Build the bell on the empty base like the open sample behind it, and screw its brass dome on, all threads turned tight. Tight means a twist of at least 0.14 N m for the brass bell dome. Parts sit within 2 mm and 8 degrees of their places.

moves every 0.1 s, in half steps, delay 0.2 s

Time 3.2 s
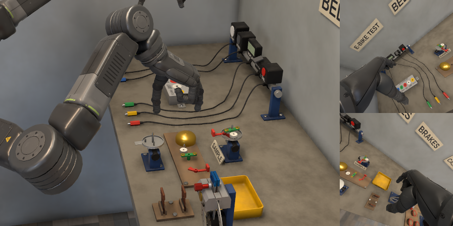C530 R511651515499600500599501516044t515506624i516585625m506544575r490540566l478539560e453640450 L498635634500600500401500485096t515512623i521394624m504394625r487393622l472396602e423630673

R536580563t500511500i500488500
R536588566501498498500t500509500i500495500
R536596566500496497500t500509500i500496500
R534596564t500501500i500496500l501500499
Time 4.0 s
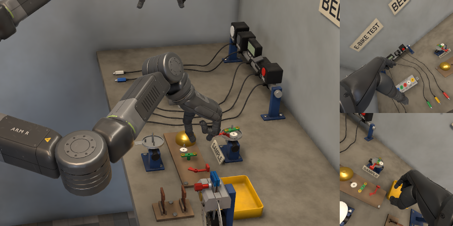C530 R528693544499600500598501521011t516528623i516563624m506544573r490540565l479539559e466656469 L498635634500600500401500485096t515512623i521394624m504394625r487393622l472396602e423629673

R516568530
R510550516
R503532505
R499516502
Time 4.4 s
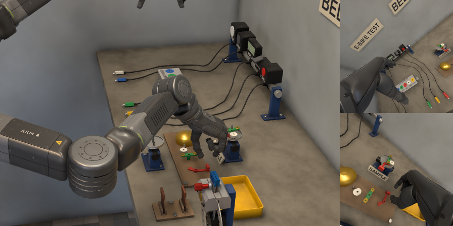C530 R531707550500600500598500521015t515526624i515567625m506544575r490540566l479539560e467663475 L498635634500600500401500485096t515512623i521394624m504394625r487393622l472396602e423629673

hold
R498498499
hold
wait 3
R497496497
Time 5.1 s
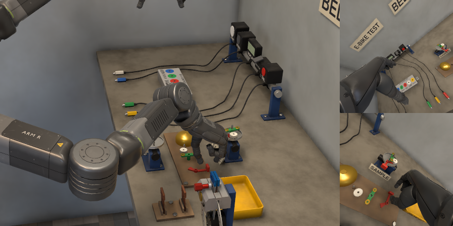C530 R531709550500600500598500521015t515526624i515568625m506544575r490540566l479539560e467664476 L498635634500600500401500485096t515512623i521394624m504394625r487393622l472396602e423629673

R497494497
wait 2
R498500499i500499500
R497506497t500505500i500495500
R498512496
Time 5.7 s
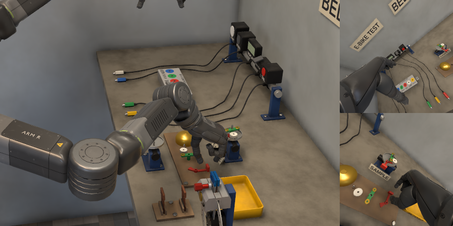C530 R531708550500600500598500521015t515526624i515568625m506544575r490540566l479539560e467664475 L498635634500600500401500485096t515512623i521394624m504394625r487393622l472396602e423629673

R498516496i500495500
R497516497t500504500i500494500
R498510499i500494500
R498504499t500503500i501494500
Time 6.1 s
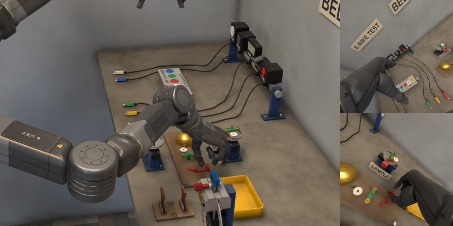C530 R531711549500600500598500521008t515530624i515562626m506544575r490540566l479539560e467665475 L498635634500600500401500485096t515512623i521394624m504394625r487393622l472396602e423630673

Rt500504500i501494500
Ri501494500
Rt500504500i501495499
Rt500501500
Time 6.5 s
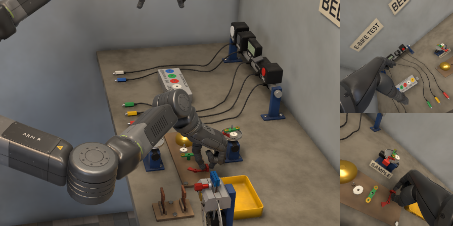C530 R531713549500600500598500521000t515535624i516555626m506544575r490540566l479539560e467666475 L498635634500600500401500485096t515512623i521394624m504394625r487393622l472396602e423629673

Rt501506498i501493497m500500498r500500498l500500499
Rt501508497i501493497m500500497r500500497l501500497
Ri501492498m500500497
Rm500500497r500500497l501500497
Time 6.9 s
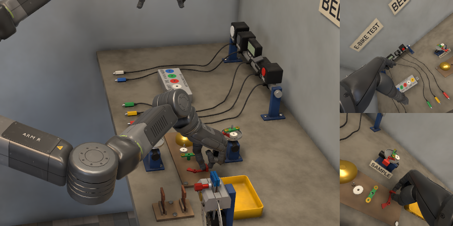C530 R531713549500600500598500521000t515535624i517553625m506544573r490540565l479539559e467666475 L498635634500600500401500485096t515512623i521394624m504394625r487393622l472396602e423629673

Rm500500497r500500497
Rm500500497l500500498
R498496499m500500497r500500497l500500498
R497490500
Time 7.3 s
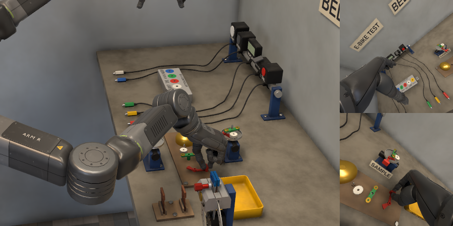C530 R531713549500600500598500521000t515535624i517552626m506544569r490540561l479539555e467666475 L498635634500600500401500485096t515512623i521394624m504394625r487393622l472396602e423629673

R494480500500506500500t501507498m500500497r500501498l500501498
R489468501500518500500
R480456501500530500500
R470446504500548500500m500501499r500501499l500501499
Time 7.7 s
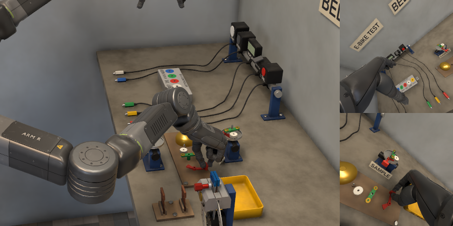C530 R530709550500600500599500515000t515535624i517552626m506544566r490541559l479540553e467664476 L498635634500600500401500485096t515512623i521394624m504394625r487393622l472396602e423629673

R464440505500564500500
R457440507499580502500
R451442508499594502500e518440580
R445448511499602502500e513412586
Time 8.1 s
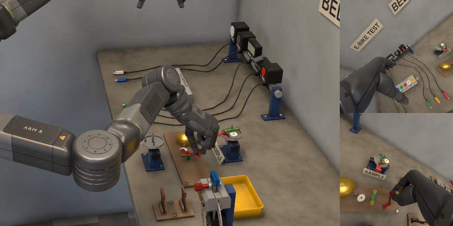C530 R524699551500600501598500478000t515535624i517552626m506545565r490541558l478541552e470658484 L498635634500600500401500485096t515512623i521394624m504394625r487393622l472396602e423629673

R442454508497604500500e503402588
R440466509497604500500e492398588
R438476507499606502500e480396584
R437488506499606502500e474416576
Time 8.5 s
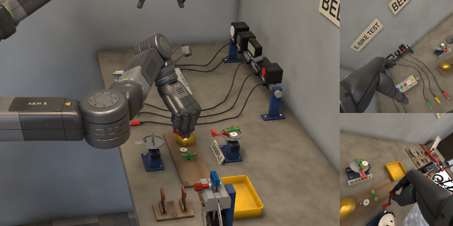C530 R511688553501600500547500412000t515535624i517552626m506545565r490542558l478541552e471638502 L498635634500600500401500485096t515512623i521394624m504394625r487393622l472396602e423629673

R438494507500604500500e477446563
R440496509502604501500e485470545
R441498507502606501500e494490522
R445498505502604501500e502504491
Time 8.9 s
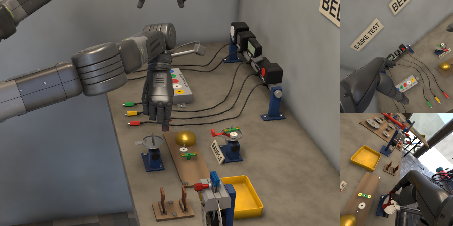C530 R499687555501600500480500402000t515535624i517552626m506545565r490542558l478541552e467625515 L498635634500600500401500485096t515512623i521394624m504394625r487393622l472396602e423630673

R447500507502602501500e507506474
R454500505503590503500
R459500504503578503500
R466506505502560501500
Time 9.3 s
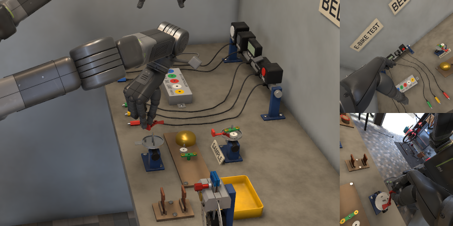C530 R488687557501600499418501442000t515535624i517552626m506545565r490542558l478541552e467625510 L498636634500600500401500485096t515512623i521394624m504394625r487393622l472396602e423630673

R473516503502544501500
R483526501502528501500
R493528499502512501500
R497522497502504501500t502508498i501494497r499501499
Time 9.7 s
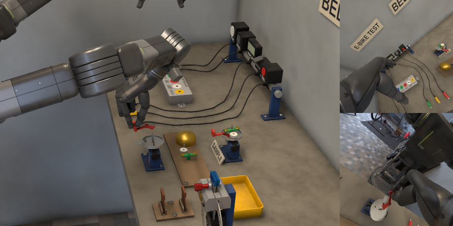C530 R481689558501600500402500479000t515535624i517552626m506545565r490542558l478541552e468625503 L498635634500600500401500485096t515512623i521394624m504394625r487393622l472396602e423630673

R497514497
R497506497
hold
R498498499
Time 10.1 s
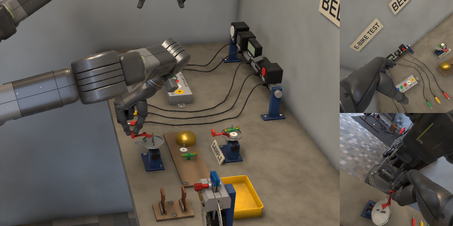C530 R481694558500600500402500483000t516536624i517553625m506545565r490542557l478541552e469628502 L498635634500600500401500485096t515512623i521394624m504394625r487393622l472396602e423630673

hold
hold
R501498498499500502500
R504498501496502507500
R505500504494502510500
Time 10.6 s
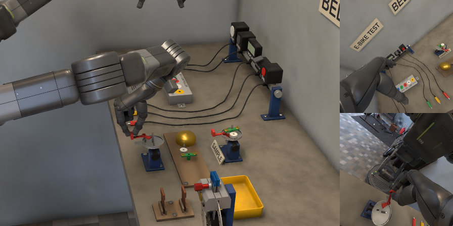C530 R481694559499600500402499483000t516536624i517553625m506545565r489542557l478541552e469628503 L498635634500600500401500485096t515512623i521394624m504394625r487393622l472396602e423630673

R506500505494500510500
R505500504496500507500
R501504498
R498508496
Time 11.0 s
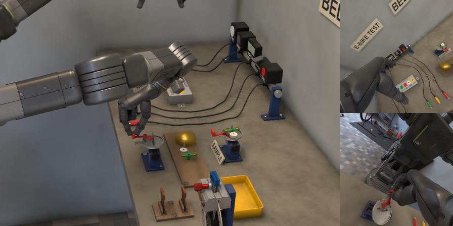C530 R482695560492600496402491484000t516536624i517553625m506545565r489542557l478541552e470631508 L498636634500600500401500485096t515512623i521394624m504394625r487393622l472396602e423630673

R498508496500500500500
R498508499
R498508499
R498506499
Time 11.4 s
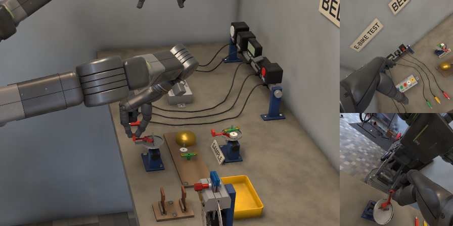C530 R482697560491600495402491484000t516536624i517553625m506545565r489542557l478541552e470633508 L498635634500600500401500485096t515512623i521394624m504394625r487393622l472396602e423630673

R500506497
R500506497
Rt501504499i501491497
R498498499
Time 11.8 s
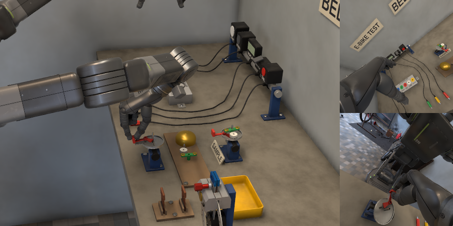C530 R482698560492600495402491484000t516538623i516555626m506545565r489542557l478541552e470633508 L498635634500600500401500485096t515512623i521394624m504394625r487393622l472396602e423630673

hold
hold
R500498497
hold
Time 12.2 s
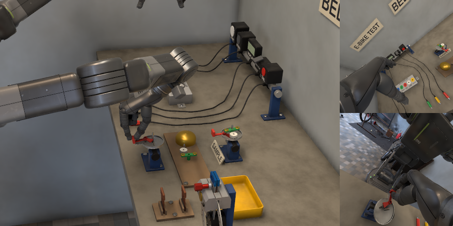C530 R482698560492600495402491484000t516538623i516555626m506545565r489542557l478541552e470633508 L498635634500600500401500485096t515512623i521394624m504394625r487393622l472396602e423630673

hold
R500496497
R500490497
R500486497
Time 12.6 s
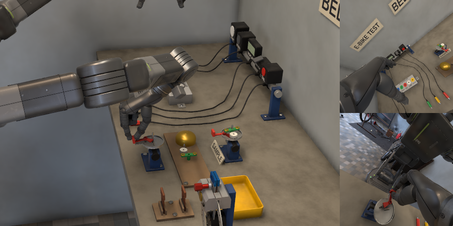C530 R482698560492600495402491484000t515537623i516555626m506545565r489542557l478541552e470633508 L498635634500600500401500485096t515512623i521394624m504394625r487393622l472396602e423630673

R498484499
R497484497
R497486497
hold
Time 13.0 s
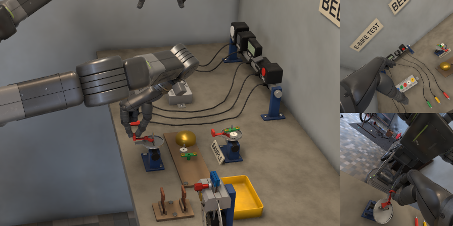C530 R483695559492600495402491484000t516536624i516554626m506545565r489542557l478541552e470632508 L498635634500600500401500485096t515512623i521394624m504394625r487393622l472396602e423630673

hold
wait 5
R497500497
hold
hold
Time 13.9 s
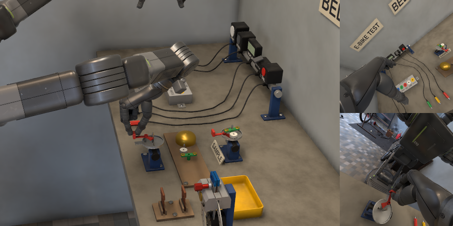C530 R482694560492600495402491484000t516536624i516554626m506545565r489542557l478541552e470632508 L498635634500600500401500485096t515512623i521394624m504394625r487393622l472396602e423630673

hold
R497498497500498506500
R498498499498494514500
R500502500498494514500
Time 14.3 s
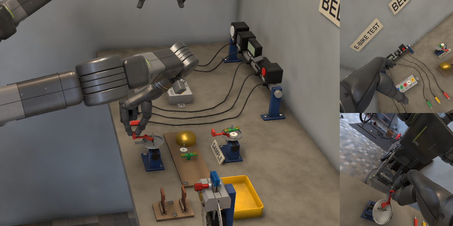C530 R482694559490599495402489483000t516536624i516553626m506545565r489542557l478541552e470632508 L498635634500600500401500485096t515512623i521394624m504394625r487393622l472396602e423630673

R498504499499496507500t500506498
R497506497
R497508497
R497508497
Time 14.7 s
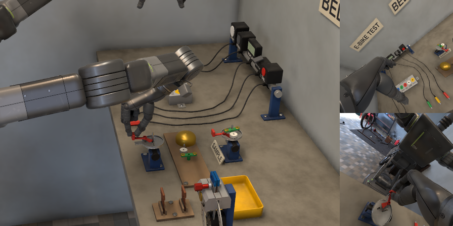C530 R482696560483598494404482480000t515536624i516553626m506545565r489542557l478541552e470636511 L498636634500600500401500485096t515512623i521394624m504394625r487393622l472396602e423630673

R498508499
R498508499
R497508497
R498504496
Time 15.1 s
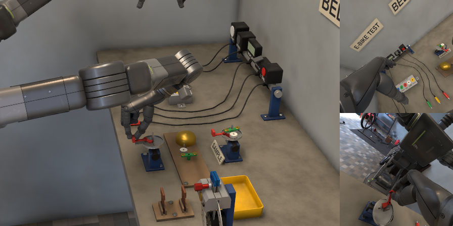C530 R482698560483598494404482480000t515536624i516553626m506545565r489542557l478541552e470637512 L498635634500600500401500485096t515512623i521394624m504394625r487393622l472396602e423630673

hold
hold
hold
Rt500503499i500496499
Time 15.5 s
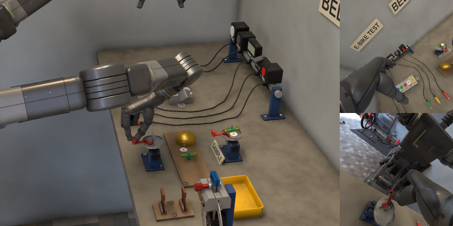C530 R482699560483598494404483480000t515536624i516553626m506545565r489542557l478541552e470637511 L498635634500600500401500485096t515512623i521394624m504394625r487393622l472396602e423630673

Rt500501500i500499500
Rt500499500i500501500
Rt500498500i500501500
Rt500498500i500502500
R498496499t500497500i499503500
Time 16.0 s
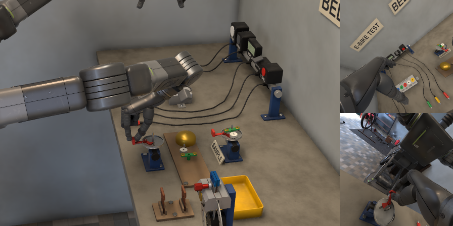C530 R482699560483598494404482480000t515535624i516555626m506545565r489542557l478541552e470637511 L498635634500600500401500485096t515512623i521394624m504394625r487393622l472396602e423630673

R498486499t500491500i499511499m500500502r500498502l500499502
R498472499t500486500i499516499m500501504r500499504l501498503
R498460499502494494500t500486501i499517500m500499506l501497503
R501452498506484487500t500492500m500500504r500500502l501499505
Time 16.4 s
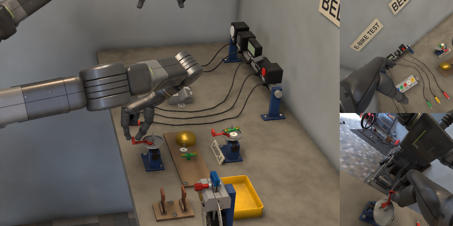C530 R482697560483598494404482480010t515528624i516561625m506545566r490541558l478540553e470636511 L498635634500600500401500485096t515512623i521394624m504394625r487393622l472396602e423630673

R508456499509468484500t500498500r500500502
R514464502509452484500m500500502r500500502
R519476506508432488500r500500502
R524486505508418491500m500500502r500500502l500500501e486476544
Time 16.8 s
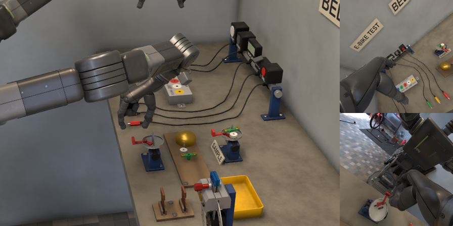C530 R484688560494600497407493463027t515518624i515575626m506545571r490541562l479539558e468628512 L498635634500600500401500485096t515512623i521394624m504394625r487393622l472396602e423630673

R529496506507408495500m500500502r500500502e485474542
R532504506501400498500e490488533
R535512509500396500500m500499501r500500501
R537518509500396500500m500499501r500499501e507518495 Le501498498
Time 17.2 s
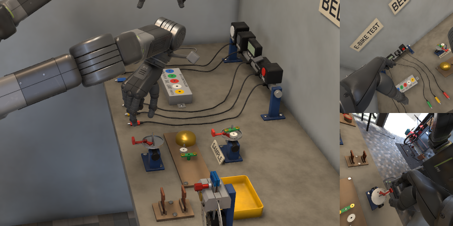C530 R491686562500600500457500410026t515519624i515575626m506544573r490541565l478539559e465624520 L498635634500600500401500485096t515512623i521394624m504394625r487393622l472396602e423630673

R539524510500396500500e511520478
R540530511501396498500
R539534510501396498500
R537534509501396498500
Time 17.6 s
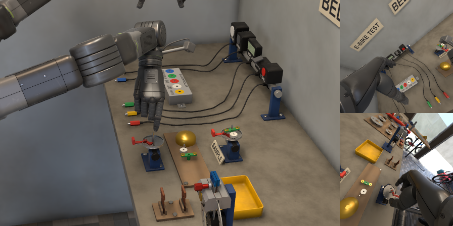C530 R499691564499600500525500403026t515519624i515575626m506543574r490540566l478539559e467626517 L498636634500600500401500485096t515512623i521394624m504394625r487393622l472396602e423630673

R536538507500396500500
R535540509502398501500
R532540509503402500500
R527538505503410500500
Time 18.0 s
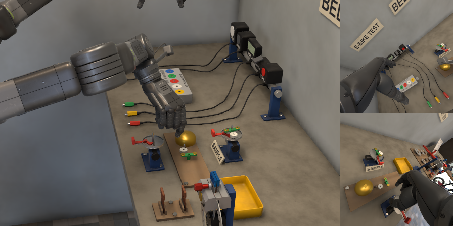C530 R508699567500600499586500449026t515519624i515575626m506543574r490540566l478539559e469627505 L498635634500600500401500485096t515512623i521394624m504394625r487393622l472396602e423630673

R523534504503426500500
R519526503503444500500
R511520502503462500500
R506512500503478500500
